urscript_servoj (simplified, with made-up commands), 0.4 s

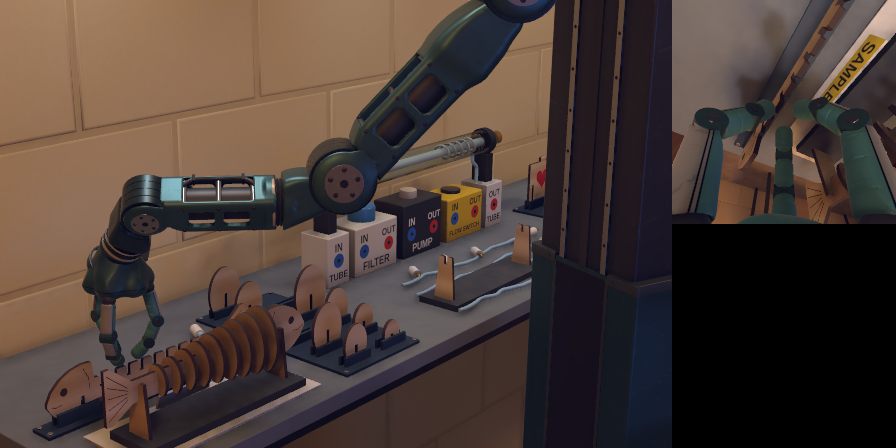R joints 23 35 55 -31 -64 -126, 551 -259 84, 0 0 -100, -35 94 0, 22, tips 0 -19 152, 16 9 152, -17 10 152. Torso joints 833. Base. Camera 972 1170 711, -45 -84 -29, -88 47 0
servoj([0.4048, 0.6147, 0.9588, -0.5476, -1.1163, -2.2044])
rq_move(218)
set_thumb([0.000, -0.019, 0.152])
set_index([0.016, 0.009, 0.152])
set_middle([-0.017, 0.010, 0.152])
set_torso([0.833])
set_base([0.000, 0.000, 0.0000])

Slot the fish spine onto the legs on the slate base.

servoj([0.4069, 0.6493, 0.7753, -0.5931, -0.9906, -2.1132])
rq_move(226)
set_thumb([0.000, -0.015, 0.152])
set_index([0.014, 0.008, 0.152])
set_middle([-0.014, 0.008, 0.152])
set_base([0.000, 0.000, -0.0002])
